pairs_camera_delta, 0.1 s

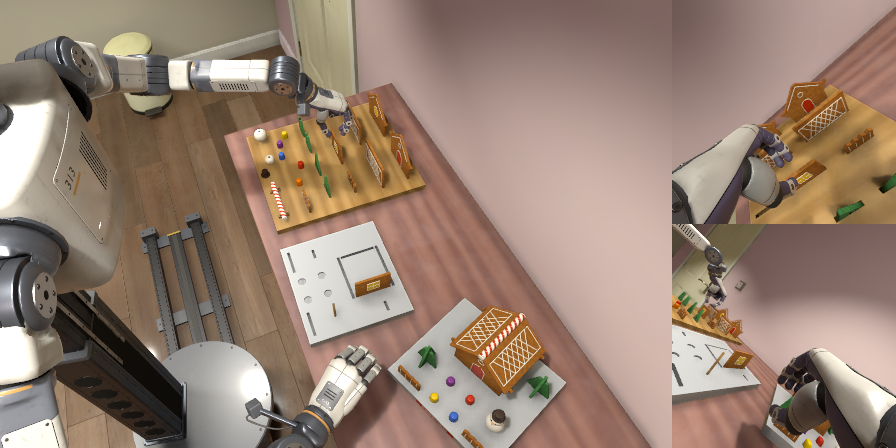R 35 268 988, 43 -3 90, 38 -90 -21, 30, tips 15 24 124, 21 69 126, 4 69 125, -12 70 122, -27 72 109. L -1 -245 1371, 7 59 81, -96 26 -10, 22, tips 16 -28 124, 24 -65 125, 6 -65 125, -10 -40 66, -22 -39 59. Base. Camera 1070, -7 -58 -81

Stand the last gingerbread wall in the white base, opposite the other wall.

R: position x=+0 y=+0 z=+0 grip=+1 thumb thumb_x=+0 thumb_y=-1 thumb_z=+0 index index_x=+0 index_y=-1 index_z=+0 ring ring_x=+0 ring_y=+1 ring_z=+0 little little_x=+0 little_y=+0 little_z=+0 | L: position x=+1 y=+5 z=+6 rotation rx=+0.1 ry=+0.0 rz=+0.1 grip=+1 thumb thumb_x=+0 thumb_y=+0 thumb_z=+0 index index_x=-1 index_y=+0 index_z=+0 middle middle_x=+0 middle_y=+0 middle_z=+0 ring ring_x=+0 ring_y=+0 ring_z=+0 little little_x=+0 little_y=+0 little_z=+0 | base forward=+0 left=+0 turn_left=+0.0
